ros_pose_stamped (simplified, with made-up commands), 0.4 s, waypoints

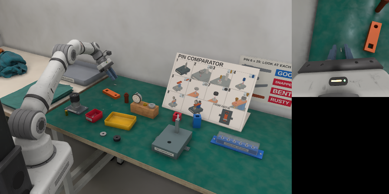R 765 -140 53, -12 -61 -79, -98 19 0, 25. Camera -673 -610 746, 86 16 -49, 18 -98 0
pose: {position: {x: 0.7647, y: -0.1398, z: 0.0531}, orientation: {x: 0.600, y: -0.730, z: 0.210, w: 0.251}}
gripper: {position: 0.0249}

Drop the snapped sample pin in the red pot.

pose: {position: {x: 0.7647, y: -0.1398, z: 0.0391}, orientation: {x: 0.600, y: -0.731, z: 0.209, w: 0.250}}
gripper: {position: 0.0199}
